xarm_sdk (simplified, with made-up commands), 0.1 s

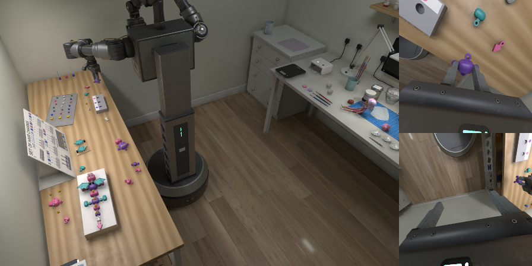R 456 34 417, 0 0 -100, 0 100 0, 110. L 564 379 97, 0 0 -100, 93 36 1, 34. Base. Camera -1511 534 1299, 66 -33 -68, -45 -89 0
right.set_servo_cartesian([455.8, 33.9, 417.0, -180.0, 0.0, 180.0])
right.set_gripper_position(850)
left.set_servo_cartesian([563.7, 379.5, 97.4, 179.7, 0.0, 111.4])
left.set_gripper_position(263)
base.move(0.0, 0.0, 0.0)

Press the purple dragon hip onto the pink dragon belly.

right.set_servo_cartesian([455.6, 34.0, 416.9, -180.0, 0.0, 180.0])
left.set_servo_cartesian([560.8, 384.7, 106.1, 180.1, 0.2, 134.9])
left.set_gripper_position(0)
base.move(-0.1, 0.0, 0.0)
